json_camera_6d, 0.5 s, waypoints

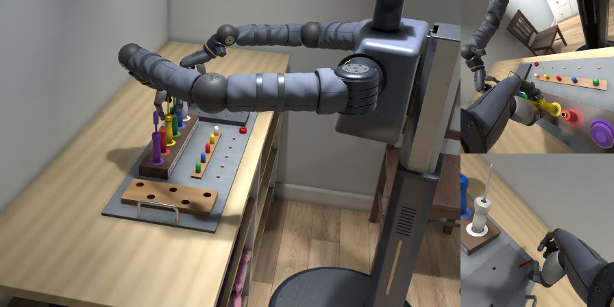R -145 -235 1911, -17 86 48, -98 -12 -13, 13, tips 18 27 106, 17 67 108, 6 43 74, -10 40 66, -22 39 60. L -182 -113 1612, -7 85 52, -81 26 -52, 17, tips 14 -30 124, 24 -63 125, 5 -62 125, -11 -43 56, -22 -42 51. Base. Camera 854, 5 -87 -50
{"right": {"position": [-0.145, -0.235, 1.911], "rotation": [0.058, 0.498, -0.865, -0.984, -0.117, -0.133], "gripper": 0.013, "thumb": [0.018, 0.027, 0.106], "index": [0.017, 0.067, 0.108], "middle": [0.006, 0.043, 0.074], "ring": [-0.010, 0.040, 0.066], "little": [-0.022, 0.039, 0.060]}, "left": {"position": [-0.182, -0.113, 1.612], "rotation": [0.581, 0.460, -0.671, -0.811, 0.260, -0.524], "gripper": 0.017, "thumb": [0.014, -0.030, 0.124], "index": [0.024, -0.063, 0.125], "middle": [0.005, -0.062, 0.125], "ring": [-0.011, -0.043, 0.056], "little": [-0.022, -0.042, 0.051]}, "base": [0.000, 0.000, 0.000]}

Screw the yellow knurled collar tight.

{"right": {"position": [-0.145, -0.235, 1.910], "rotation": [0.058, 0.498, -0.865, -0.984, -0.116, -0.133], "gripper": 0.013, "thumb": [0.018, 0.027, 0.106], "index": [0.017, 0.067, 0.108], "middle": [0.006, 0.043, 0.074], "ring": [-0.010, 0.040, 0.066], "little": [-0.021, 0.039, 0.060]}, "left": {"position": [-0.182, -0.113, 1.611], "rotation": [0.995, 0.096, 0.002, -0.046, 0.494, -0.868], "gripper": 0.022, "thumb": [0.014, -0.029, 0.124], "index": [0.024, -0.065, 0.125], "middle": [0.005, -0.065, 0.125], "ring": [-0.010, -0.043, 0.056], "little": [-0.022, -0.041, 0.051]}, "base": [0.000, 0.000, 0.000]}
